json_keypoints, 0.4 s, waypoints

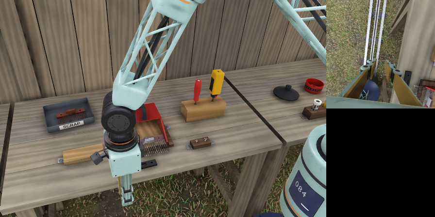R 729 -152 48, 0 0 -100, 1 -100 0, 35. Base. Camera 807 397 825, -26 -74 -61, -95 31 3
{"arm": {"points": [728.9, -152.3, 167.6, 729.2, -124.9, 47.6, 729.6, -179.5, 47.6]}, "base": [0.0, 0.0, 0.000]}

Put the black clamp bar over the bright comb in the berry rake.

{"arm": {"points": [646.4, -283.6, 167.5, 646.1, -256.5, 47.5, 647.0, -311.0, 47.5]}, "base": [0.1, 0.1, 0.000]}
